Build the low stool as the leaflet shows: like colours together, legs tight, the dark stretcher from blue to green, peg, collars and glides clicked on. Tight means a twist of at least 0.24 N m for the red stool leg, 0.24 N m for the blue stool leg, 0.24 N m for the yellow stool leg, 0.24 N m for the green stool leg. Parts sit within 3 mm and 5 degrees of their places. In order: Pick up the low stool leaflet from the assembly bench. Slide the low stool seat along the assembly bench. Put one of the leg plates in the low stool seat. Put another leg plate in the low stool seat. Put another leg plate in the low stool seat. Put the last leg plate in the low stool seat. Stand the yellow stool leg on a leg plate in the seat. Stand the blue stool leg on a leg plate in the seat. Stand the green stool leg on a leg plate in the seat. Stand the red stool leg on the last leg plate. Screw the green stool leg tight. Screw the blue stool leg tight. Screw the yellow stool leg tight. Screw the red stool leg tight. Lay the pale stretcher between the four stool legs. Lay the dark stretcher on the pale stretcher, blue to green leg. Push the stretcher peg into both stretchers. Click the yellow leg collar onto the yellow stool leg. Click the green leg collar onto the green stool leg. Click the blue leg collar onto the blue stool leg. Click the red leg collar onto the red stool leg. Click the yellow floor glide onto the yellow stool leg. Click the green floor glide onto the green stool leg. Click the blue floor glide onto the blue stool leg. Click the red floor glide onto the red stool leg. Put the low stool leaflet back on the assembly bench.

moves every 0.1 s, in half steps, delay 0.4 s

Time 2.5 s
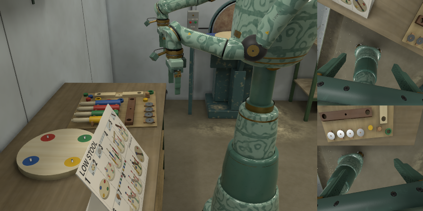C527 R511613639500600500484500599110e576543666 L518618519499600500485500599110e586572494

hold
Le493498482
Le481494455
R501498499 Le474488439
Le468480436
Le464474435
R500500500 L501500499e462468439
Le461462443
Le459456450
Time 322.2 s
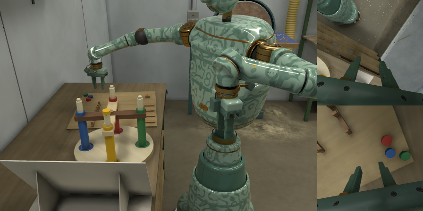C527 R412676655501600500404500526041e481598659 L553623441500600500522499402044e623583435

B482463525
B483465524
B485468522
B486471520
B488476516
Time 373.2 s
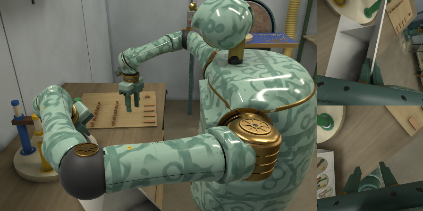C527 R475644524500600500554500584045e535579561 L446622442516579559573450547003e471582344

L512500527500534500500e497512568
L512500524501532501500e498520566
L511502520501528499500e501520564
L508502517501524499500e502516559
L506500511501516499500e502510545
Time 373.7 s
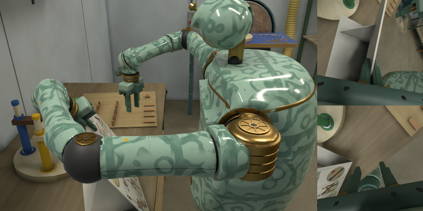C527 R475644524500600500554500584045e535579561 L450622450535578552584449520003e468585358

L503502506501510499500e503506531
L501512501
L500526500
L497544497499500499500
L499554496
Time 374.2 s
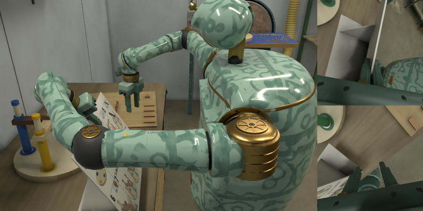C527 R475644524500600500554500584045e535579561 L453622455546579541587450498003e468590372

L500548497
L499532496
L497518497
hold
hold
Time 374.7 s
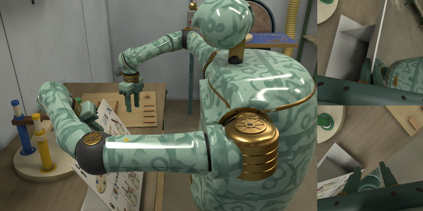C527 R475644524500600500554500584045e535579561 L454629456547578540587450496003e469595373

hold
hold
hold
L500498497
hold
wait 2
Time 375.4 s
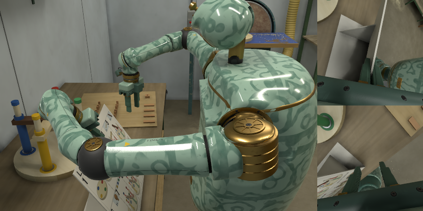C527 R475644524500600500554500584045e535579561 L454636456547578540586450496003e469598374

L499502499
L499506499499502499500
L497510497
L497512497
L497500497
L499496496
hold
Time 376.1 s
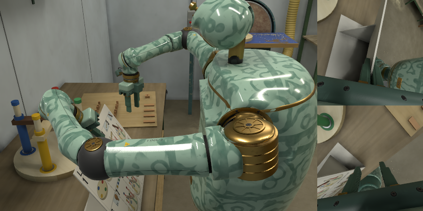C527 R475644524500600500554500584045e535579561 L454636456548579539586450496003e469598374

hold
hold
hold
L499500499500500500540
L500500497500500500540
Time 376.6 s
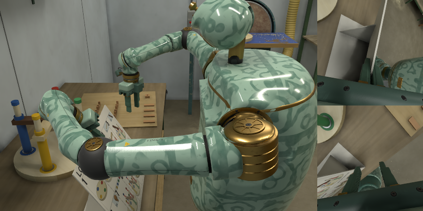C527 R475644524500600500554500584045e535579561 L454636456548579539586450496003e469598374

L499502496501500499536
hold
hold
hold
L499500499
L489486491
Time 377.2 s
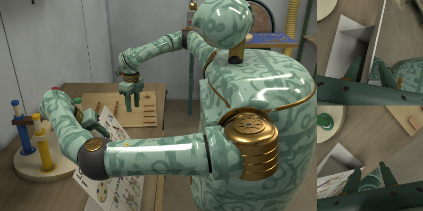C527 R475644524500600500554500584045e535579561 L454636456547579540587450496043e469598374

L476468481
L462446470e497470508
L454430461e498466513
L457434464e500468520
L466450471e501474521
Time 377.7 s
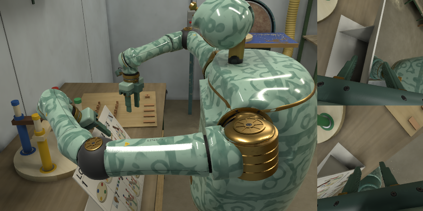C527 R475644524500600500554500584045e535579561 L453634455548578540586450495060e469598374

L480474483e501486518
L492492494
hold
hold
hold
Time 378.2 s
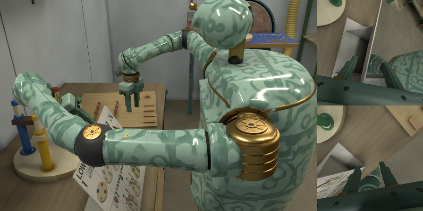C527 R475644524500600500554500584045e535579561 L443618447548578540586450495060e468590375

hold
hold
hold
hold
hold
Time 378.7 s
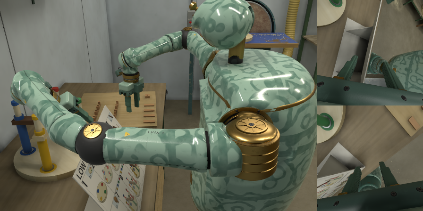C527 R475644524500600500554500584045e535579561 L443618447548578540586450495060e469590376

hold
hold
hold
hold
hold
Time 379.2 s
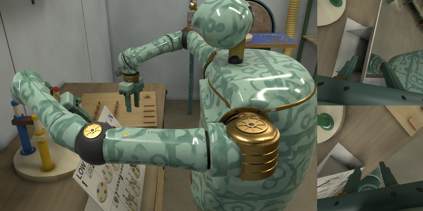C527 R475644524500600500554500584045e535579561 L443618447548578540586450495060e469590376

done
